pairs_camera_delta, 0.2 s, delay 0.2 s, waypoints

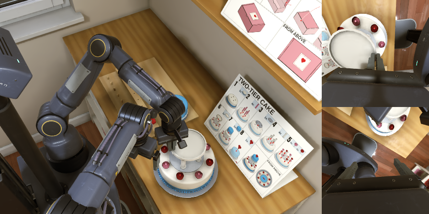R -69 166 1027, 1 62 78, 89 35 -29, 110. L 39 150 1199, 2 63 78, -95 25 -17, 4. Base. Camera 1238, -1 -62 -78

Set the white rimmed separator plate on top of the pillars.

R: rotation rx=+0.2 ry=+0.0 rz=-0.2 | L: position x=+1 y=+9 z=+12 rotation rx=+0.0 ry=+0.6 rz=-0.4 grip=-4 | base forward=+0 left=+0 turn_left=+0.0
